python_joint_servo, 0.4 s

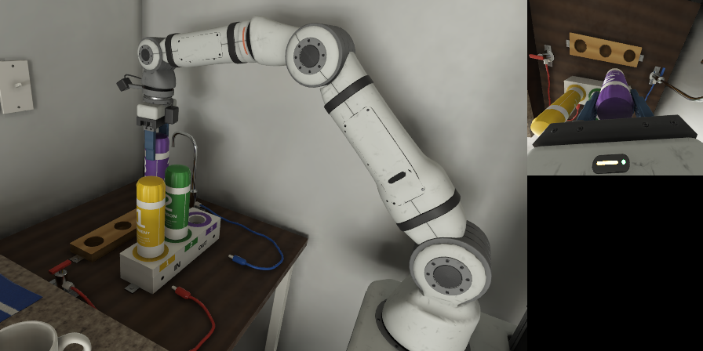R joints 4 41 64 0 75 -19, 719 -45 238, 1 0 -100, 27 -96 0, 55. Torso joints 489. Base. Camera 164 598 562, 35 -85 -40, -89 -43 13
arm.servo_j([0.069, 0.712, 1.110, 0.002, 1.310, -0.338])
arm.gripper.move(0.055)
torso.move(0.489)
base.move(0.000, 0.000, 0.000)

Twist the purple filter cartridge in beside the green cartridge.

arm.servo_j([0.114, 0.590, 1.326, -0.001, 1.226, -0.686])
arm.gripper.move(0.045)
